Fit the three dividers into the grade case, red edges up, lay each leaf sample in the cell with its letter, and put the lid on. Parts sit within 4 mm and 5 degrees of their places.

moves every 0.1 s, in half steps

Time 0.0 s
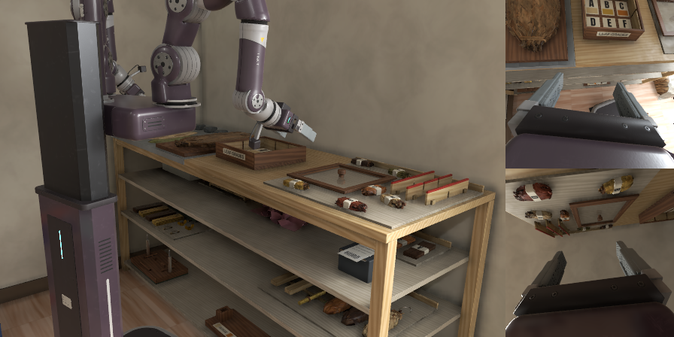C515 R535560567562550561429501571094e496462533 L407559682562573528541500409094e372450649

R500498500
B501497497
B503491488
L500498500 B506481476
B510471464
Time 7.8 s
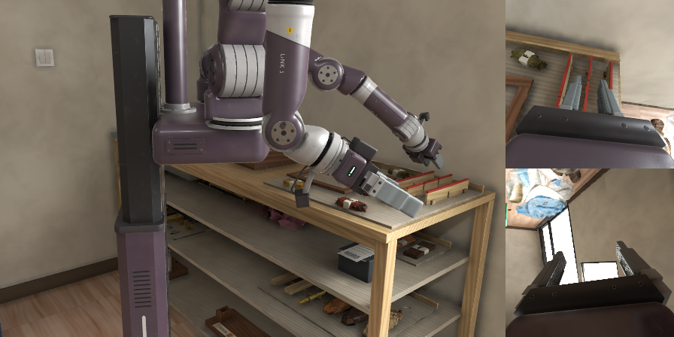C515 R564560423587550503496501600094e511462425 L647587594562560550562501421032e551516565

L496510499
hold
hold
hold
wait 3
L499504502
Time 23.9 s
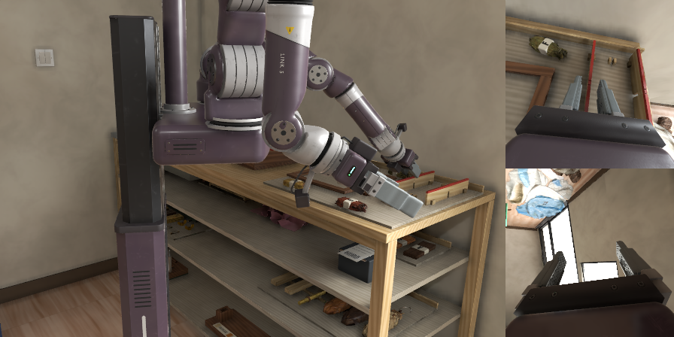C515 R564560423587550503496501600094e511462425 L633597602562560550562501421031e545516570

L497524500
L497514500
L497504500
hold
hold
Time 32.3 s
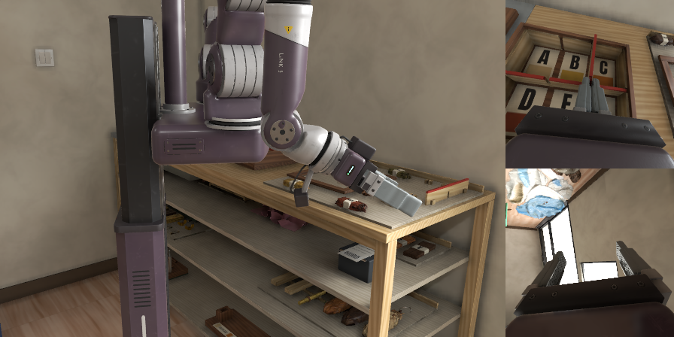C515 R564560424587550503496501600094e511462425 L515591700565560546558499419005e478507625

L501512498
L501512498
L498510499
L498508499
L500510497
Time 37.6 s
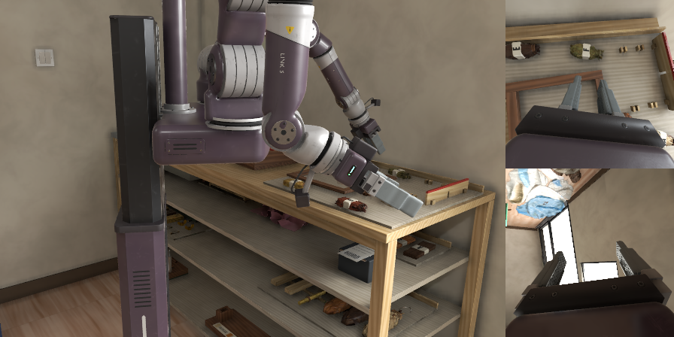C515 R564560424587550503497501600094e511462425 L614584627556580522536500407032e537488594

L571494413505488488500
L569494412505486488500
L568494411506486487500
L567492412506486484500
L565492411506484484500
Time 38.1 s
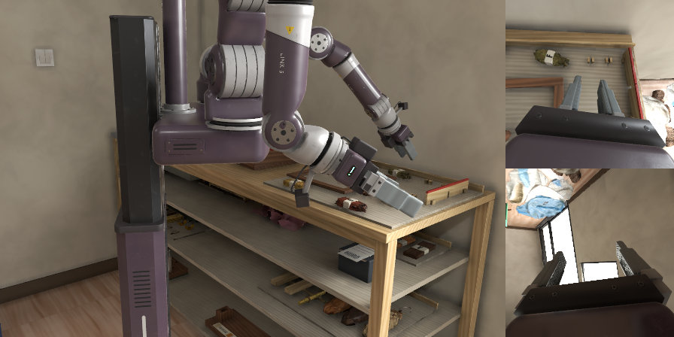C515 R564560423587550503497501600094e511462425 L632583604560573533547501412032e545496577

L565492411508484485500
L562496414509484487500
L557500423508486488500
L548508433506488490500
L535516451505492491500
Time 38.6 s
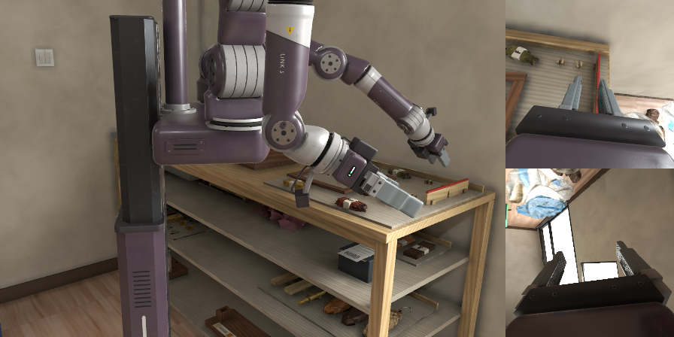C515 R564560423587550503497501600094e511462425 L648583582562564546559501419032e553510560

L522522469504494493500
L510522485
L503520497
L502512501
L500506503500500497500
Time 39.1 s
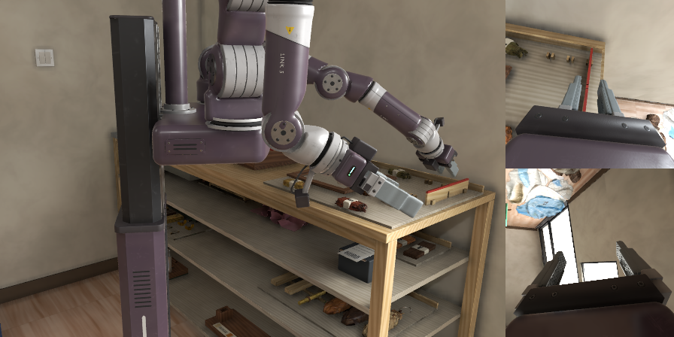C515 R564560423587550503496501600094e511462425 L651589578562561549561501421032e554521557

hold
hold
L497498503
hold
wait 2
L495496503
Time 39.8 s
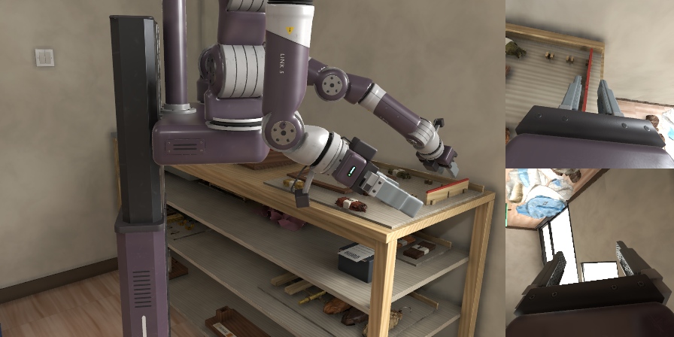C515 R564560423587550503496501600094e511462425 L652589578563561549561500421032e554522557

hold
L496498505
hold
hold
hold
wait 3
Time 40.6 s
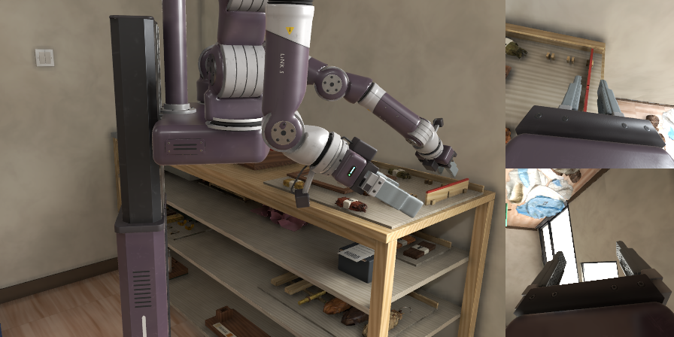C515 R564560423587550503496501600094e511462425 L651589578563561549561500421032e554521557

L497504500
L497512500
L496524502
L499532502
L499538502
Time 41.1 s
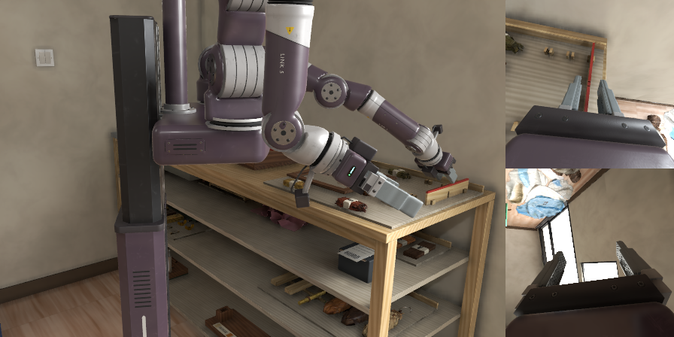C515 R564560423587550503496501600094e511462425 L651595578562561549561501421032e554527557

L499536502500500500500
L499526502
L496514502
L496504502
hold
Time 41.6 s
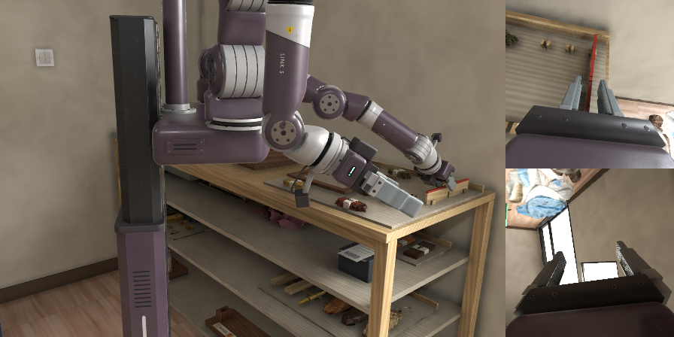C515 R564560423587550503496501600094e511462425 L651600578562561549561501421032e553534557

L499498502
L499498502500500500468
hold
hold
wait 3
L499488502
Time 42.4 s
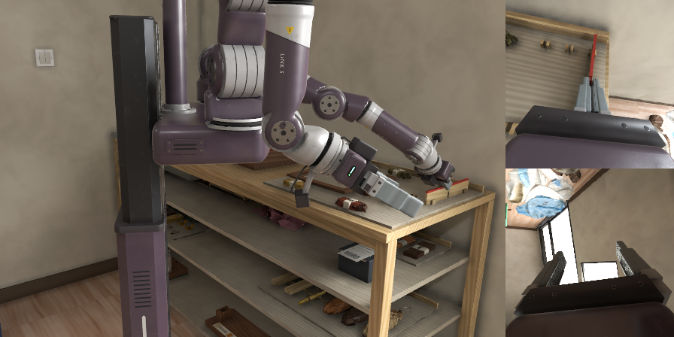C515 R564560423587550503496501600094e511462425 L651600578562561549561501421005e553535557

L499478502
L496460502
L496444502
L495424503
L492416509
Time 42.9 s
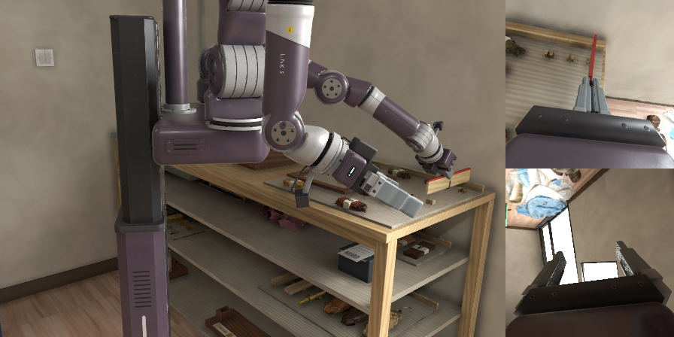C515 R564560423587550503496501600094e511462425 L651589578563561549561501421005e554522557

L483416522497498503500
L470428537496498505500
L458442557495498506500
L447458573494500510500
L438472586492500512500
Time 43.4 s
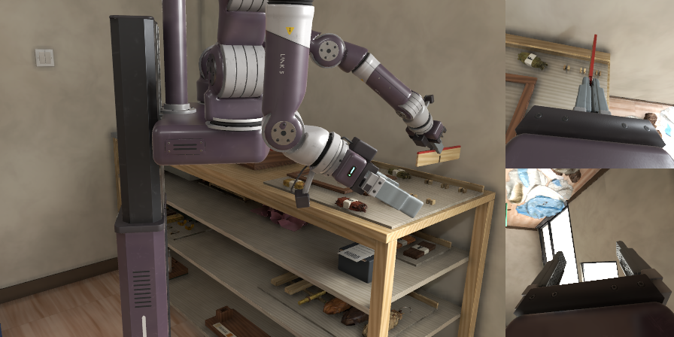C515 R564560423587550503496501600094e511462425 L644573589560565547561500421005e550498564

L432480592492500512500
L430484595492498512500
L428484597492500512500
L428486594492500512500
L428486594492500512500
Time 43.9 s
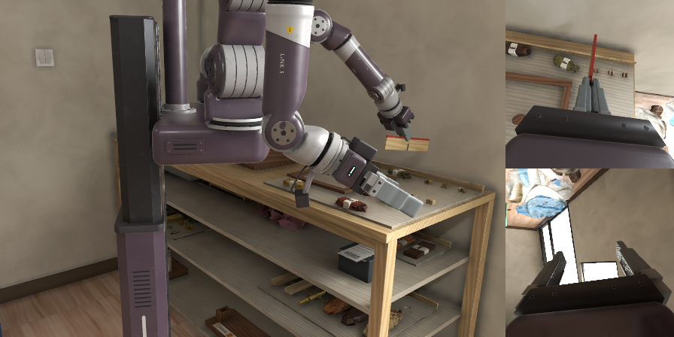C515 R564560423587550503496501600094e511462425 L626569612554573542560501420005e542483578

L427486595492498512500
L427486595494500510500
L424488593492500509500
L422490592493500508500
L419492589496500507500
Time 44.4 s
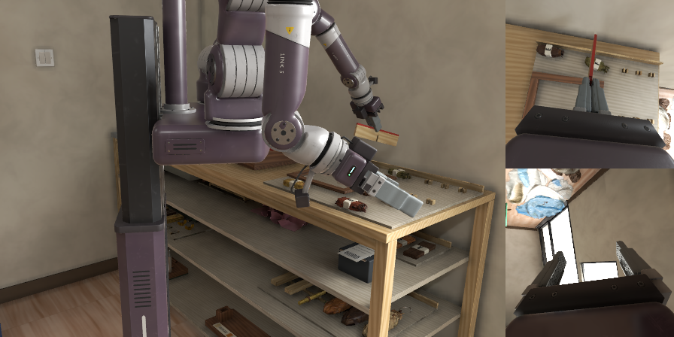C515 R564560424587550503496501600094e511462425 L608566635548580536560500420005e535471593

L419494586498500506500
L419494583
L417496582497500503500
L415498582
L414500579500500500500
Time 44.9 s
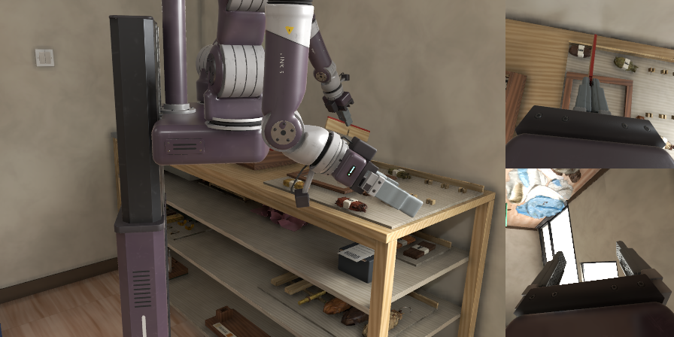C515 R564560424587550503496501600094e511462425 L587565656546582534560500420005e526465607

L413500578
L411500574504500498500
L410504572504500495500
L410506572505500494500
L407508570505500494500
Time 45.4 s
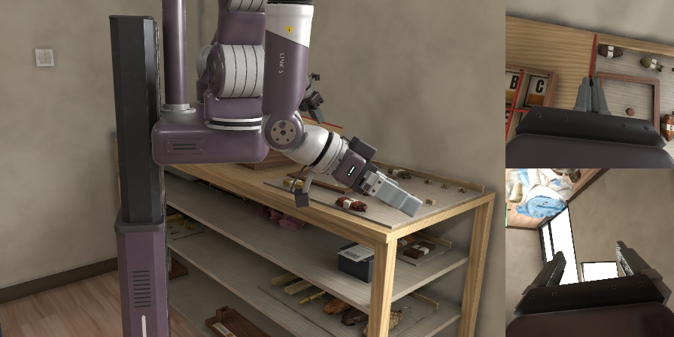C515 R564560424587550503496501600094e511462425 L564566676549580536559500419005e512467618

L408508568505500494500
L408508566507498492500
L406510564508498491500
L405510563508500491500
L405510563508500491500
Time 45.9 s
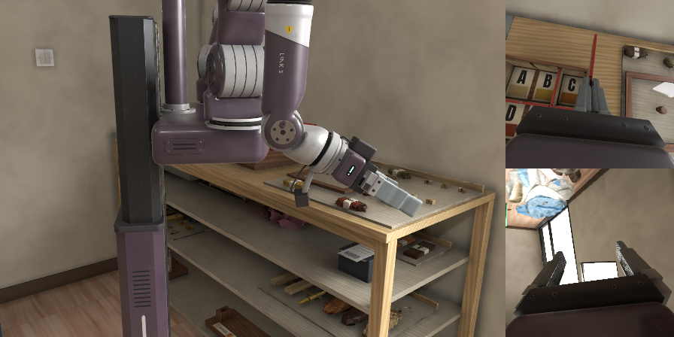C515 R564560424587550503496501600094e511462425 L540569693555574540559500419005e496472628

L405512563509500489500
L406512561509500489500
L406512561509500489500
L408512560506500490500
L414516555506500490500
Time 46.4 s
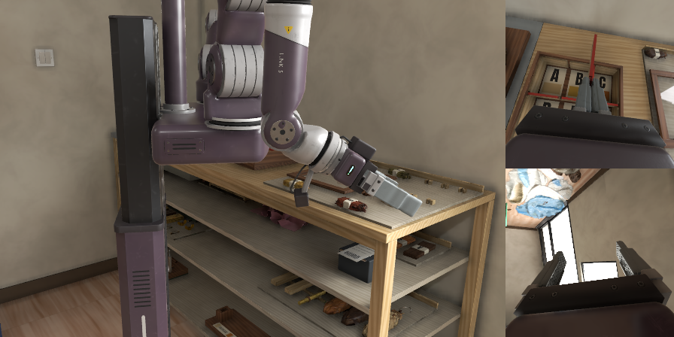C515 R564560424587550503496501600094e511462425 L516572709562565544558500419005e479483637

L427520547507500492500
L444526536507498495500
L462528525504498495500
L481526513
L495522503
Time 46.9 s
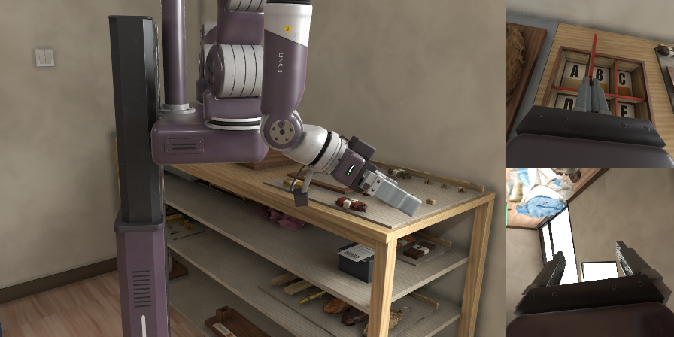C515 R564560424587550503496501600094e511462425 L503579718565560546558500419005e470496641

L500514500
L501506498
hold
hold
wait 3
L504498495
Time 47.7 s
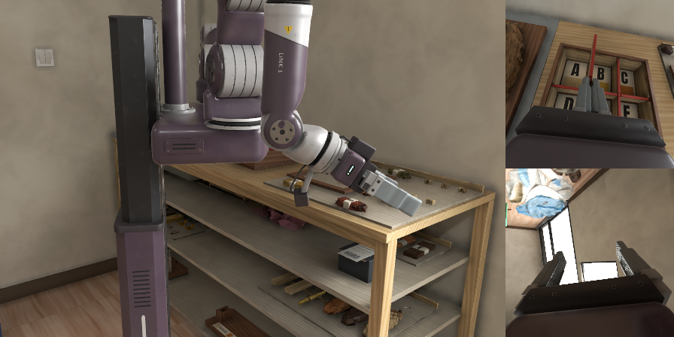C515 R564560424587550503496501600094e511462425 L503581718565560547559500419005e470498641

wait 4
L500498497
hold
hold
hold
L501500498
L500504500
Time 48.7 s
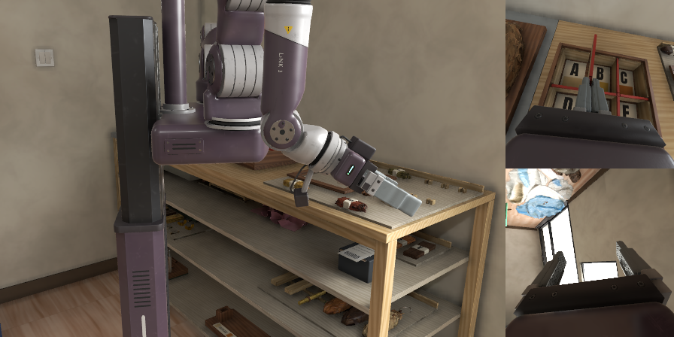C515 R564560424587550503496501600094e511462425 L503582717565560547559500419005e470498641

L498508499
L498510499
L500510497
L501510498
L501510498
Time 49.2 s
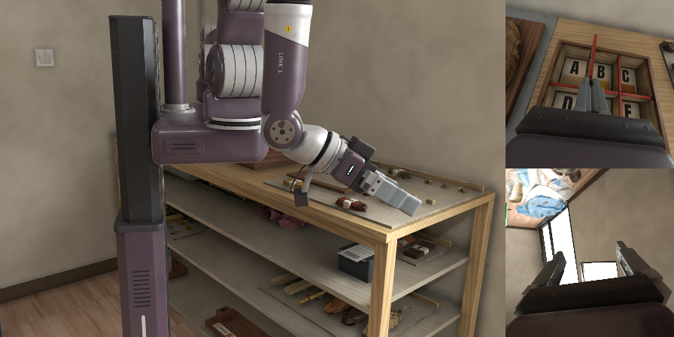C515 R564560424587550503496501600094e511462425 L503584717565560547558500419005e470501642

L501510498
L498510499
L498510499
L500508500
L501510498
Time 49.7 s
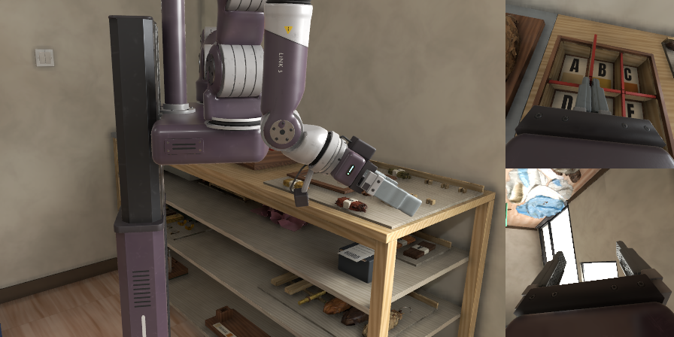C515 R564560424587550503496501600094e511462425 L503588717565560547558500419005e470504642

L500510497
L500510497
L501508498
L501510498
L500510497
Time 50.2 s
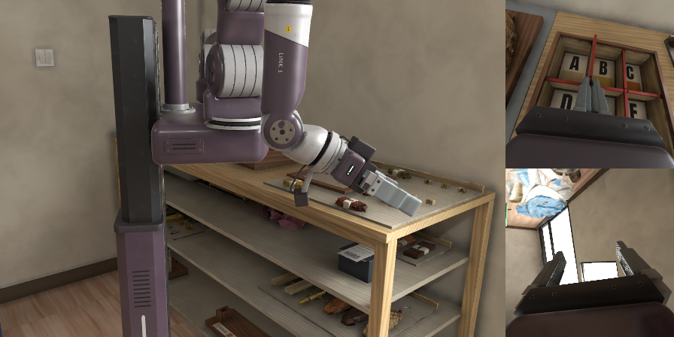C515 R564560424587550503496501600094e511462425 L503591717565560547559500419005e470506642

L500510497
L501510498
L501510498
L500510497
L500508497
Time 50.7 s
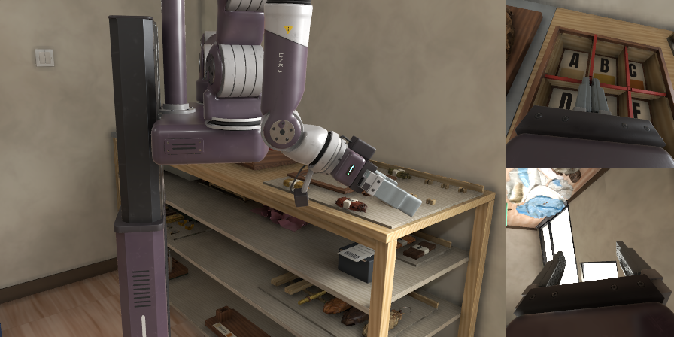C515 R564560424587550503496501600094e511462425 L503594717565560547559500419005e470509642

L500510497
L501510498
L501510498
L501508498
L500510497
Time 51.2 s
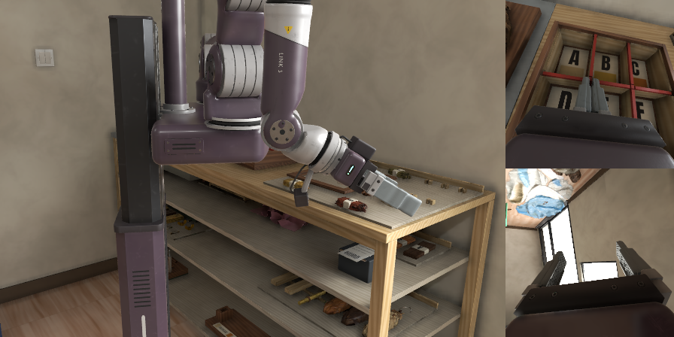C515 R564560424587550503496501600094e511462425 L503597717565560547559500419005e470512642

L500510497
L500506497
hold
hold
L500500500500500500500
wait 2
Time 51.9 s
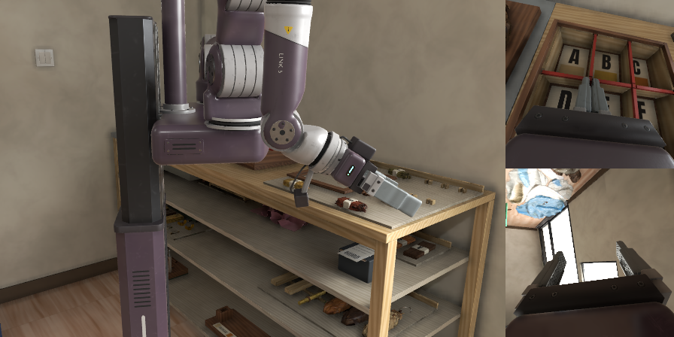C515 R564560424587550503496501600094e511462425 L503598717565560547559500419005e470513642

hold
L500498500
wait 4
L501498498500500500515
hold
hold
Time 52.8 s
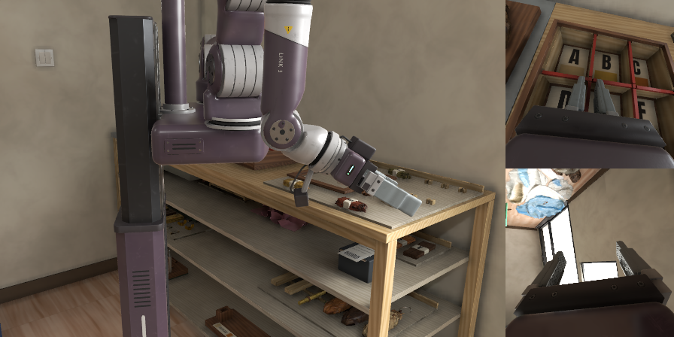C515 R564560424587550503496501600094e511462425 L503598717565560547559500419020e470513642

hold
L500496497
L500490497
L501478496500498500500
L502460494499498502500
L508448491497494503503
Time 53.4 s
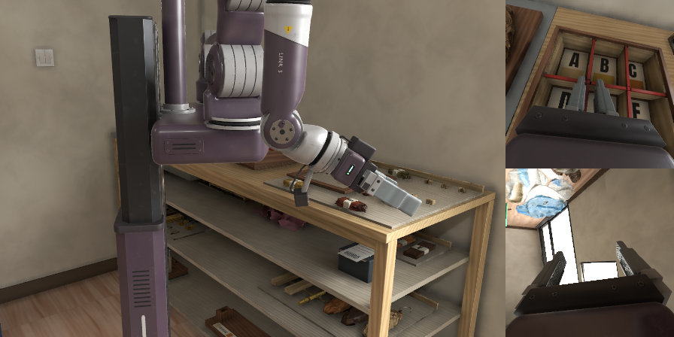C515 R564560424587550503496501600094e511462425 L503592717564561548560500420021e470508642

L516446482495490506500
L527458473491484511503
L534472464488478514500
L541486456484474515505
L544498450483472517500
